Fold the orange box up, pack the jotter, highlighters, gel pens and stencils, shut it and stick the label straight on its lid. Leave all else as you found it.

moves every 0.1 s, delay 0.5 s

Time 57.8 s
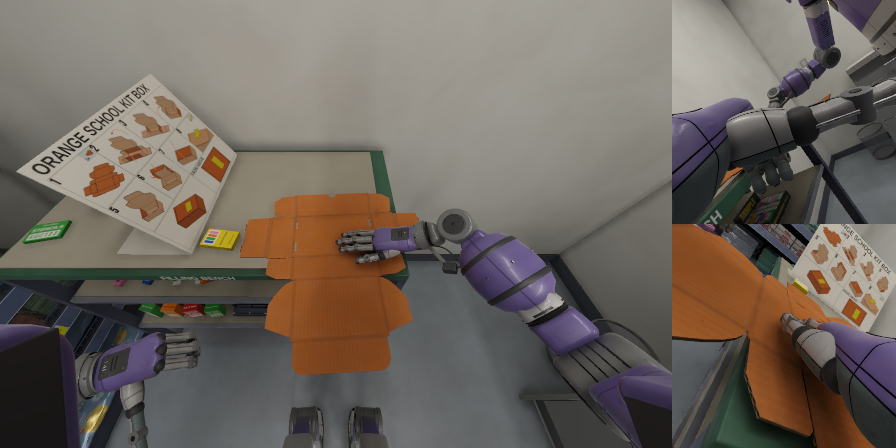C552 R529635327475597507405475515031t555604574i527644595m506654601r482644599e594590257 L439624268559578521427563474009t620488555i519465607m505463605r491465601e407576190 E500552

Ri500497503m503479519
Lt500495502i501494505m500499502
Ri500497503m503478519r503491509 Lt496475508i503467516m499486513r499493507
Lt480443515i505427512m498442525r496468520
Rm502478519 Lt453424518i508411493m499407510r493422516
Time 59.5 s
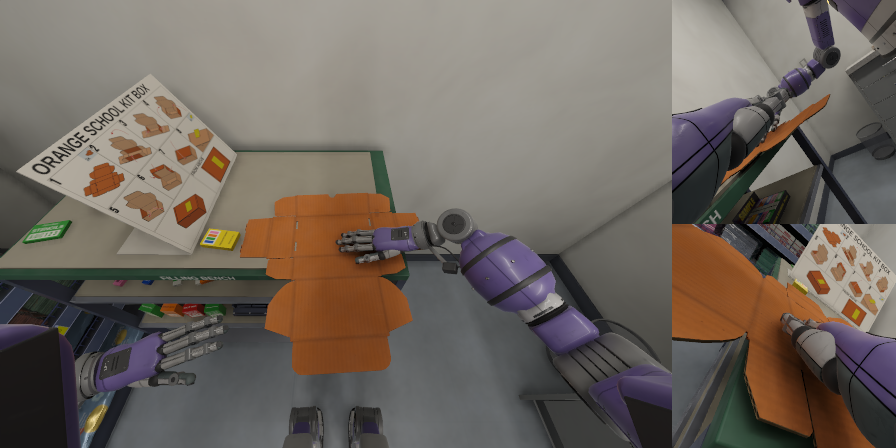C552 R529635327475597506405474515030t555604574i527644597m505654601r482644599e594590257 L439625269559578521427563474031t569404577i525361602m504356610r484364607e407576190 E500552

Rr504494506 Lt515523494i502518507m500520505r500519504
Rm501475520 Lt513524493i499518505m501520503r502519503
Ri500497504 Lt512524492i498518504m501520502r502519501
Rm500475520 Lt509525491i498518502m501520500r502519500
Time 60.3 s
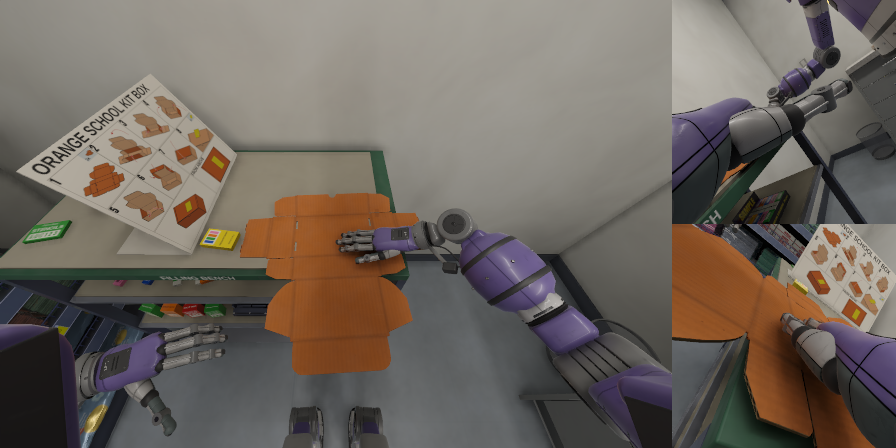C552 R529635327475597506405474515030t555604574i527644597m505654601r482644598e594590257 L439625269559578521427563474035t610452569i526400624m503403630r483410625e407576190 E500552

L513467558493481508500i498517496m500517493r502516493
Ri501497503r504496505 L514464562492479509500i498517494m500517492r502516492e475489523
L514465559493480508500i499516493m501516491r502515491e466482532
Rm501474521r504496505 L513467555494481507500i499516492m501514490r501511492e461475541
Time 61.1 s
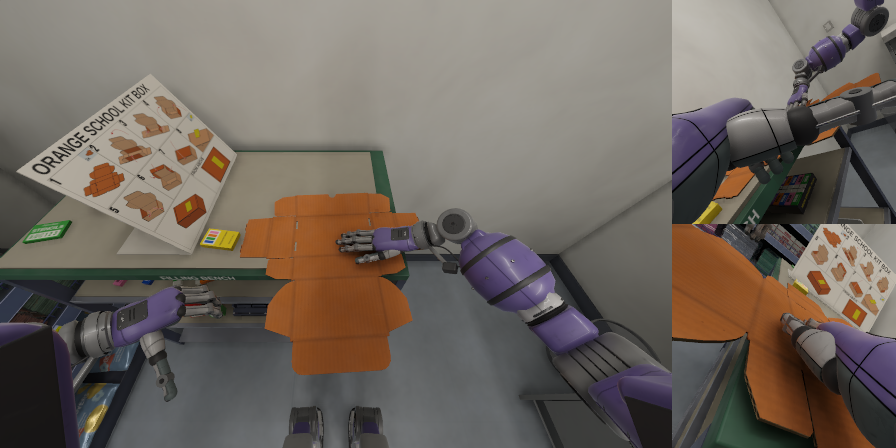C552 R529635327475597506405474515030t555604574i526644597m504654601r483644598e594590258 L443614289545586525429551452029t620488555i521442621m504446621r488451616e401574196 E500552

Ri501496504r502496504 L511478544496485505500m500501497e506517556
L512479543496486505500e519530557
L516483542495486505500e534539561
L529491547494484504500e548538571
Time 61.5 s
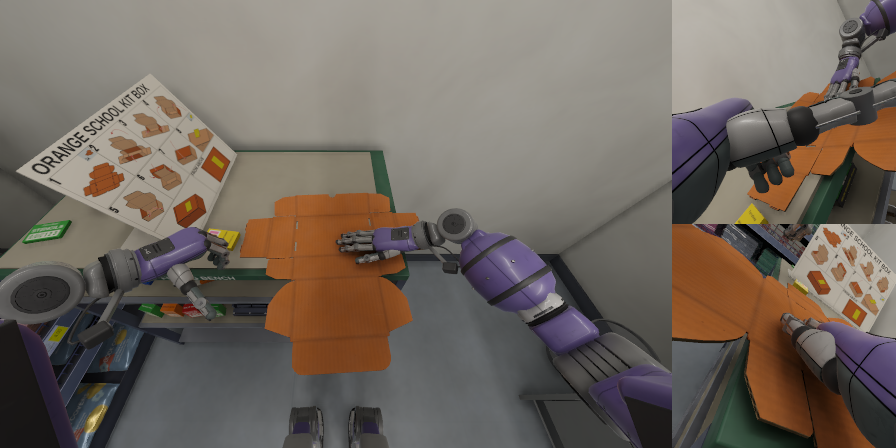C552 R529635327475597506405474515030t555604574i526644596m504654601r483644598e594590257 L448601309530592526438539432012t620488555i520462610m505461610r490463606e387565215 E500552

Rr501497503 L544499551494482503500e559530577
L553505552494481503500
Ri502496504m501472522 L555508550494481502500
Ri502496505 L556510549494482502500
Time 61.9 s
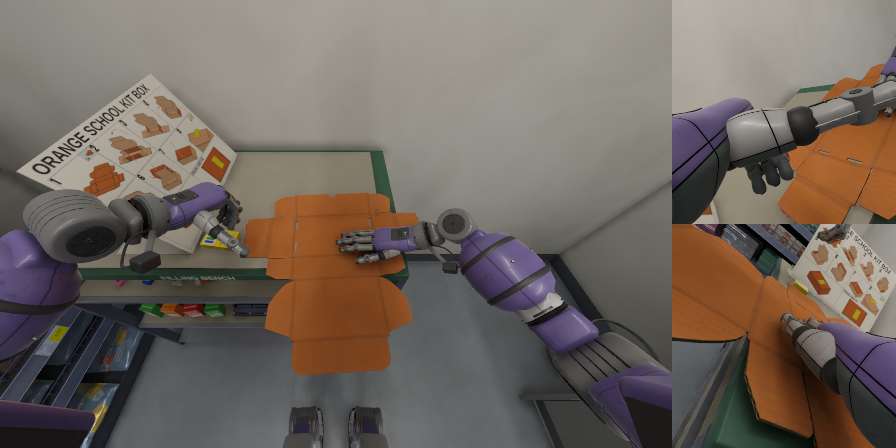C552 R529635327475597506405474515030t555604574i526643597m504654601r483644598e594590258 L452592327517596524451530418010t620488555i520464607m505463605r490465602e389572238 E500552

L555513548494483502500
L552520546494483501500e562485539
L545530540495485501500e550483529
Rr501497503 L528547526498490501500e530496510
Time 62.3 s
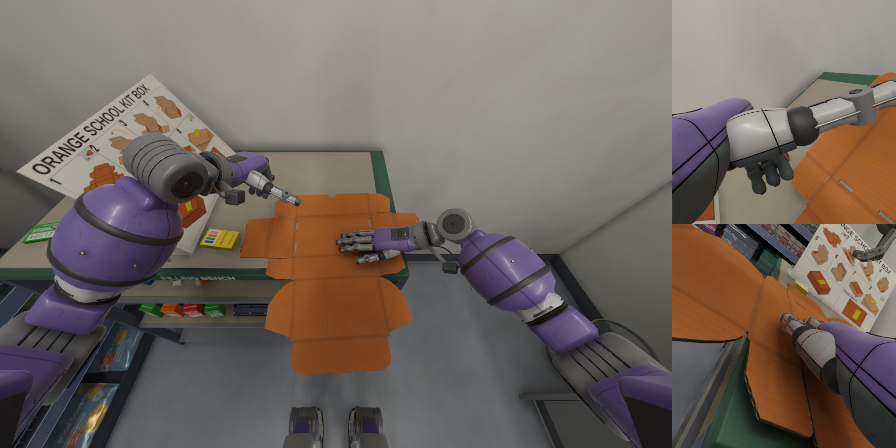C552 R529635327475597506405474515030t555604574i526643596m504654601r483644598e594590257 L467591347507598518472519406010t620488555i520464607m505463605r490465601e412585268 E500552

Rm501471522 L511558509
L502556495
Ri502496504r501497504 L500540488
Rr501498503 L500517485
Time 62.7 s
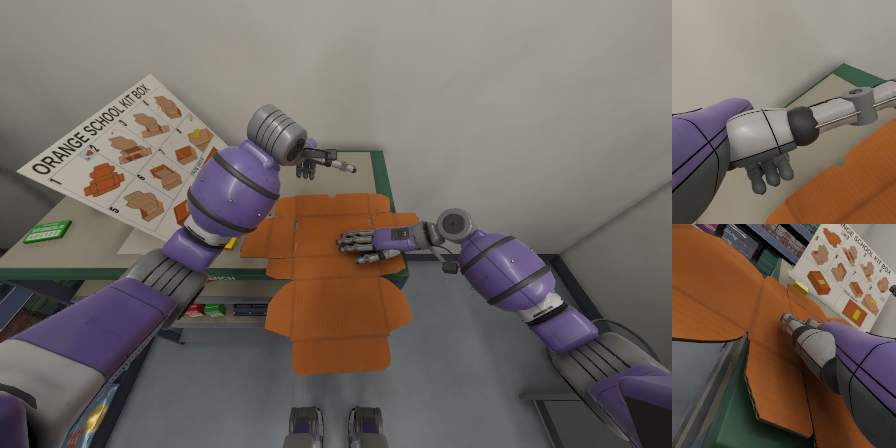C552 R529635327475597506405474515030t555604574i527644597m504654601r483644598e594590258 L490595366501600509497509400010t620488555i520464607m505463605r490465601e440582289 E500552

L500499485
Rm501472522r500498502 L501493484
L501495483499500500500
L501498481
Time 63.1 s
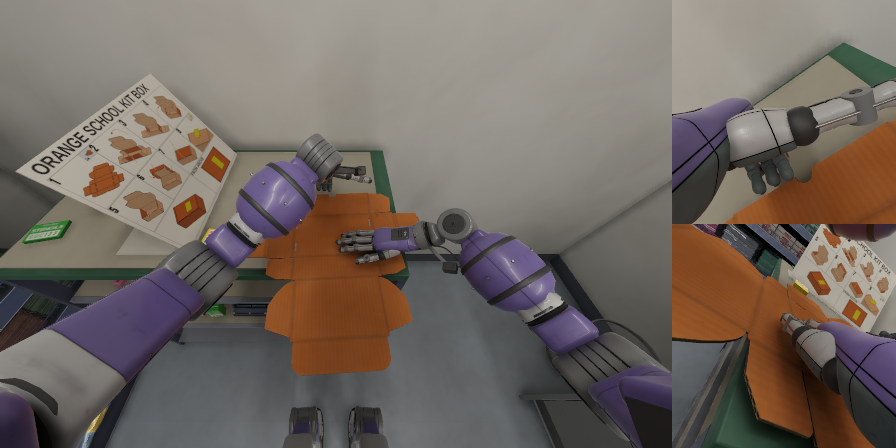C552 R529635327475597506405474515030t555604574i527643597m504653602r483644598e594590258 L497617371499600507505507400010t620488555i520464607m505463605r490465601e448585287 E500552

Rm502473522 L501501482
L501504483
L501506484
Rr501498502 L501508486e494504492
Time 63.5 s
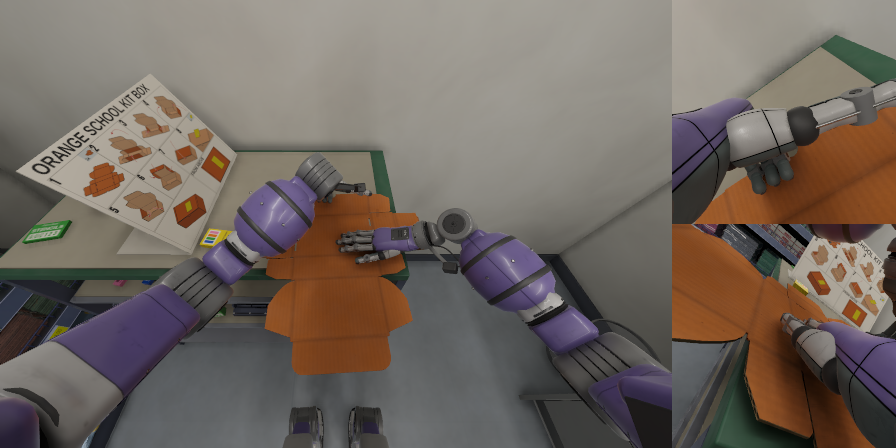C552 R529635327475597506405474515030t555604574i527643597m504653602r483644598e594590258 L498617364500600508505508400010t620488555i520464607m505463605r490465601e446588284 E500552

L500509489
Rm502472522 L500508493
Rr500499502 L501508495
L501505497
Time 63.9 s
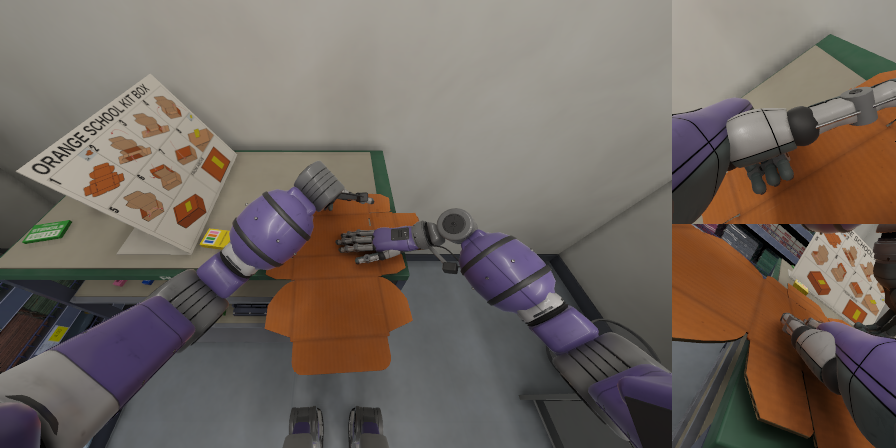C552 R529635327475597506405474515030t555604574i527643597m504654601r482644598e594590258 L498617357500600508505508400010t620488555i520464607m505463605r490465601e444591281 E500552

Rm502471522 L500503498
Rr500499501 L500502500
hold
hold
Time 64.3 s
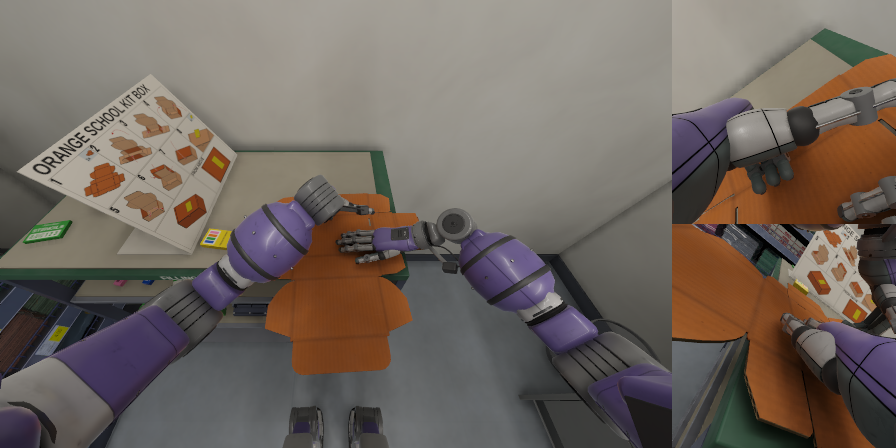C552 R529635327475597506405474515030t555604574i527643597m504654601r483645598e594590258 L498621352500600507505507400010t620488555i520464607m505463605r490465601e442593277 E500552

L500498504
Rm502472522 L500489522
L500481541
L499483555
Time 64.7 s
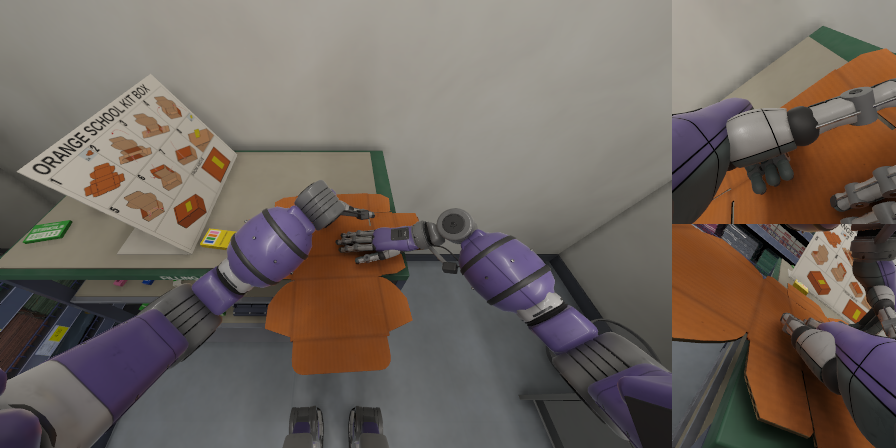C552 R529635327475597506405474515030t555604574i527643597m504654601r483645598e594590258 L498622351500600507505507400010t620488555i520464607m505463605r490465601e442593277 E500552

L498493557
Rm502473522 L497508549
L498521536
L499527520
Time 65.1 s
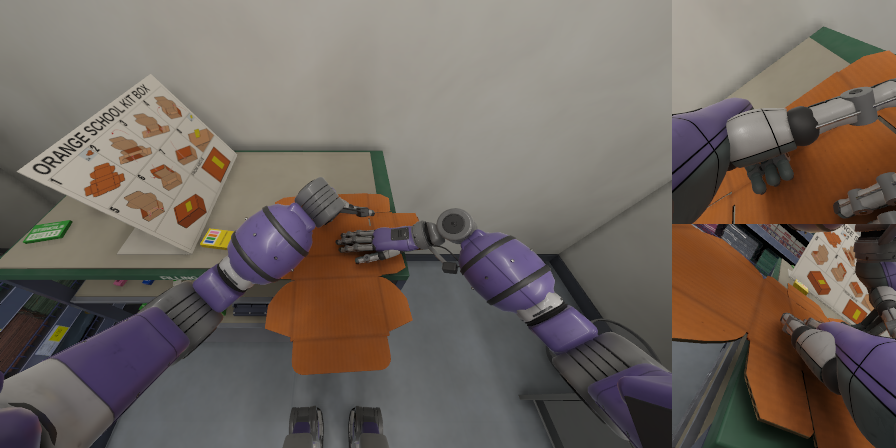C552 R529635327475597506405474515030t555604574i527643597m504654601r482645597e594590258 L498620354500600507505507400010t620488555i520464607m505463605r490465601e443592279 E500552

Rr500499501 L500524505
L500516493
L501507486e490509492
Rr500498502 L501502483
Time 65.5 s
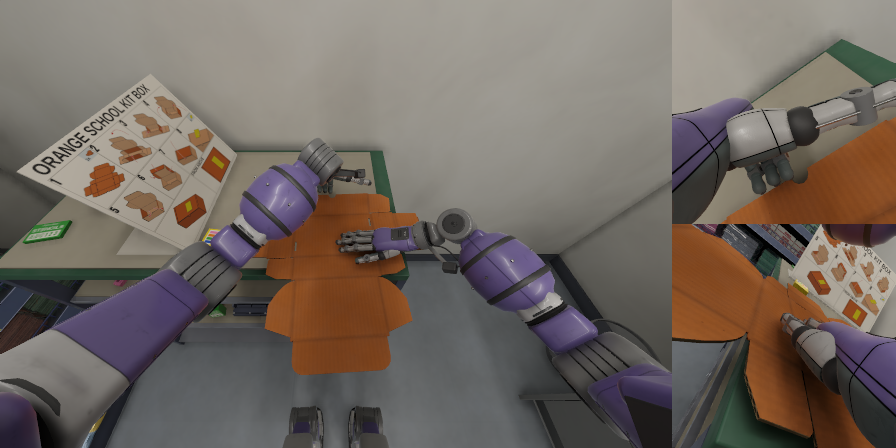C552 R529635327475597506405474515030t555604574i527643597m504654601r483645597e594590258 L498617376500600506505506400010t620488555i520464607m505463605r490465601e451582290 E500552

L500500484
L500496487
L500491491
L501488492r501500500
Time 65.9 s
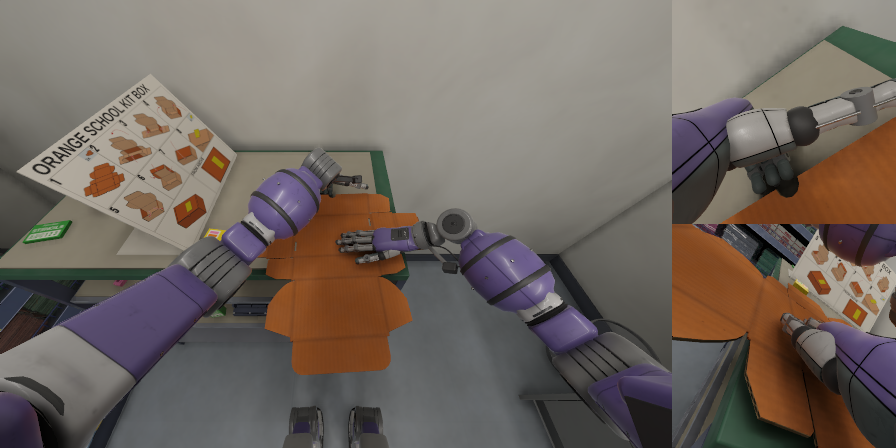C552 R529635327475597506405474515030t555604574i527644596m504654601r482645597e594590258 L498626378500600507505507400010t620488555i520464607m505463605r490465601e453583290 E500552

L501487491r501501499
L501487488r502502497
Ri501495505 L501488486r502504495
Rr499498502 L502490484i499501500r501505493
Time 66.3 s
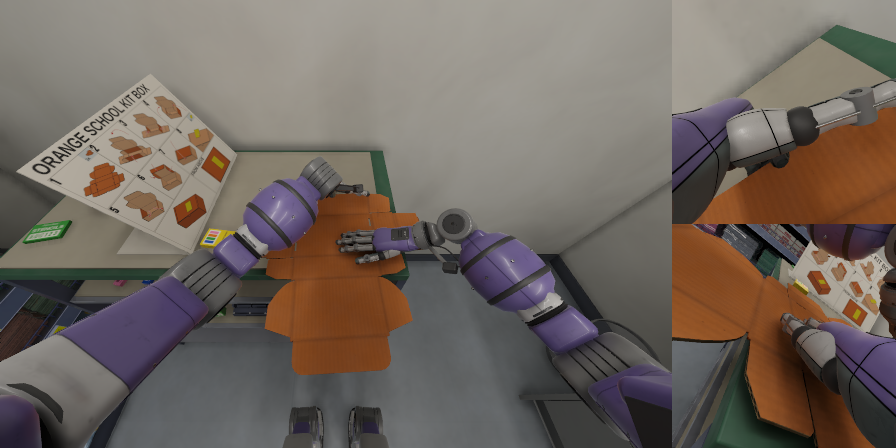C552 R529635327475597506405474515030t555604574i527644596m504654601r482645597e594590258 L498624372500600508505508400010t620488555i520464607m505463605r490464602e449586287 E500552

L502493484i499502499m500501499r500507491
L501496489i499503498m500501498r500508490
Ri501495506 Li499504497m500500499r499509490
L500501499i500502498r498507493
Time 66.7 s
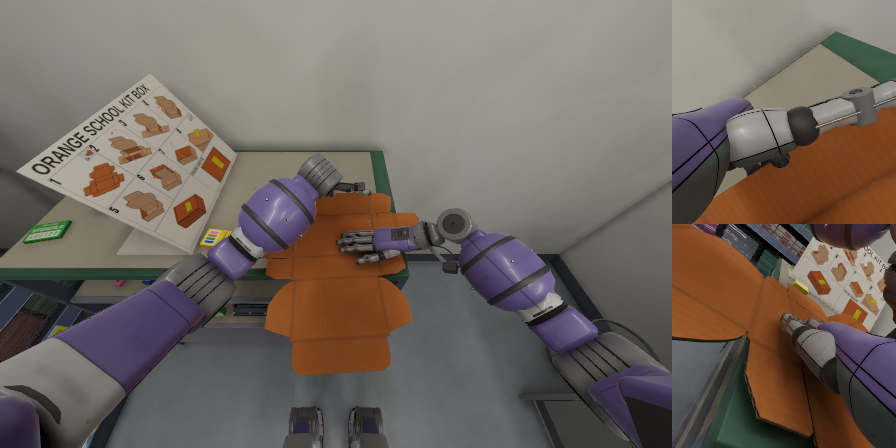C552 R529635327475597506405474515030t555604574i527644596m504654601r483645597e594590257 L498620368500600507505507400010t620488555i520464608m505462606r490462604e448587286 E500552

Rr500498503 Li500499500m500500501r499504497
Li501498501m500500501r500500502
L499502495r501496507
Rr500498502 L497504487r501492509
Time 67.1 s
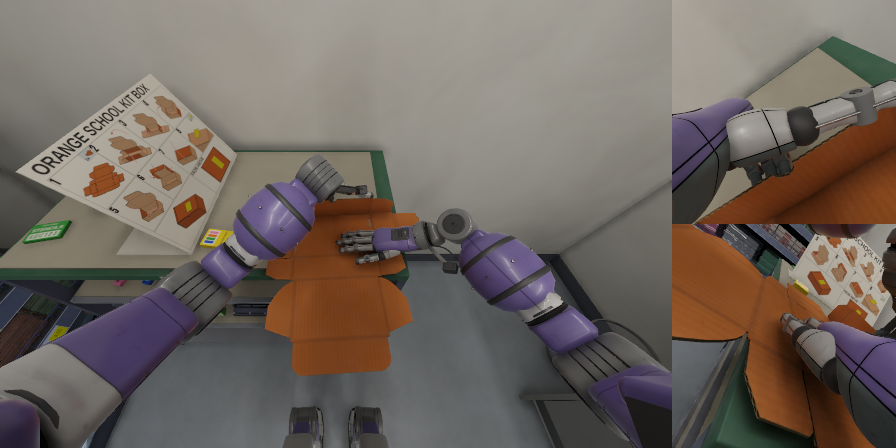C552 R529635327475597506405474515030t555604574i527643596m504654601r482645597e594590257 L498617363500600508505508400009t620488555i519465608m505463605r490465600e446588284 E500552

Rm502472522r500499501 L497507483r499490510
L497508482r498493505
Rr500498502 L497509484i499503499r500500499
L496510485i499505497r501505494
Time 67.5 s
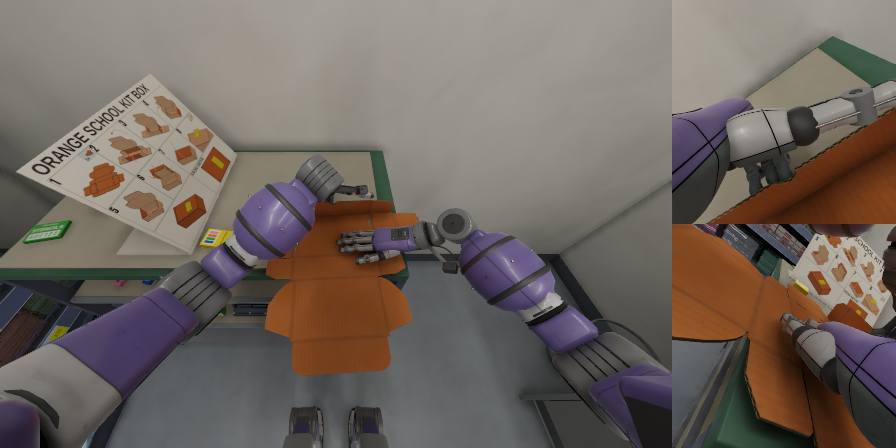C552 R529635327475597506405474515030t555604574i527644597m504654601r482645597e594590258 L498616363500600507505507400009t620488555i519466606m505463605r489468598e446588284 E500552

L497510487i498507495r502506494
Ri502495505r500498502 L499510490i498510493r500504496
L499512491i498511491
L499513491i499512490
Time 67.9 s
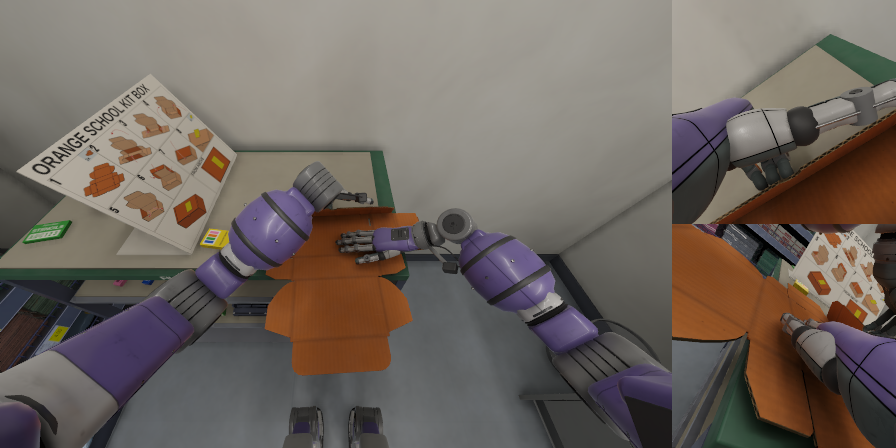C552 R529635327475597506405474515030t555604574i527644597m504654601r482645597e594590258 L497618356500600508505508400011t620488555i520462609m505463605r489457609e443592279 E500552

Ri501495505 L500513491i500512488
Li501512488
Rr499498502
Rm501473522 Li501511492
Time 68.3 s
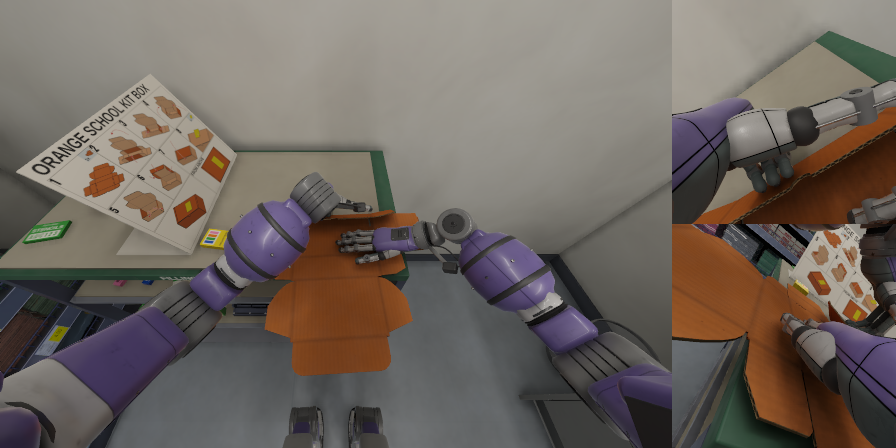C552 R529635327475597506405474515030t555604574i527643597m505654601r483645597e594590257 L497619353500600509506509401012t620488555i520461610m505463605r490464602e442593277 E500552

L500510492i499509495
Rr499498503 Li499508498
hold
Li498508498
